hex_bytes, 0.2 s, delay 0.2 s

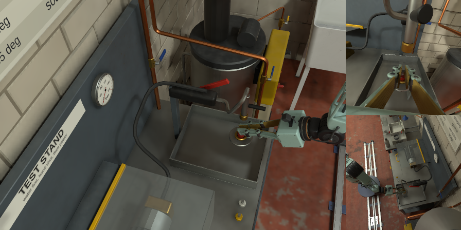R 208 1150 807, -80 48 37, 42 0 91, 10. Camera 1337, -6 79 61, 100 7 0

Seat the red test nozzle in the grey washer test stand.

7FC801803800800800FFF
